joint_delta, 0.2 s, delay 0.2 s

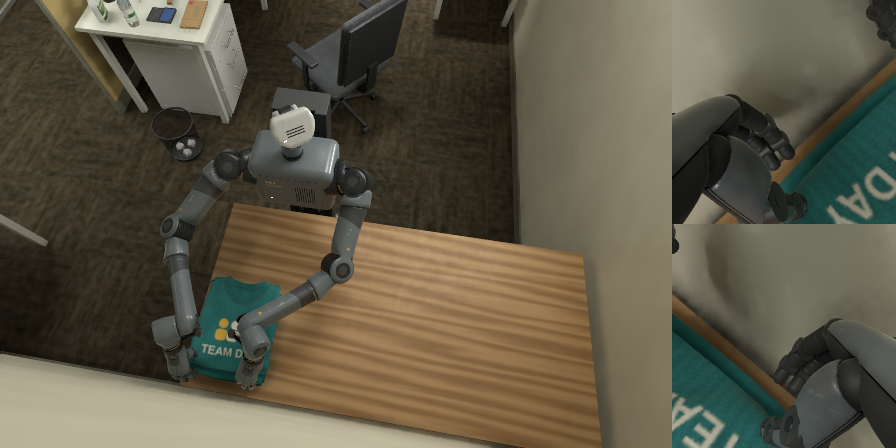R joints 51 44 -39 75 55 -69 24, 717 -239 129, -15 6 -99, 98 14 -14, 33, tips 17 22 124, 26 72 125, 6 72 124, -15 72 121. L joints 64 10 -45 59 36 -73 41, 707 -47 128, -15 -4 -99, -97 18 14, 33, tips 17 -22 124, 26 -72 124, 6 -72 125, -15 -72 121. Torso joints 605. Base. Camera 763 263 1557, -41 -7 -91, -16 99 0

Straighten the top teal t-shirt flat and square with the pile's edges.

R494495497495495510499499t500500501i500500500m500500500r500500500 L493497496493496512500501t500500500i499500500m500500500r500500500 B500500500
